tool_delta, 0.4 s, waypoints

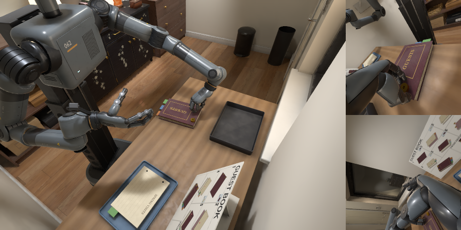R -147 449 481, 65 -21 73, 74 38 -56, 96, tips 17 -13 122, 29 106 123, 6 107 125, -18 107 121. L 102 766 757, 3 100 0, 88 -2 48, 33, tips 16 -22 124, 26 -71 125, 6 -71 125, -13 -40 67. Camera 812, -4 73 68, 100 5 0

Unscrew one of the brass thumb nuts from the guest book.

R500498502500500500500 L501501499500501501499t500499500i500500500m500500500r500500500
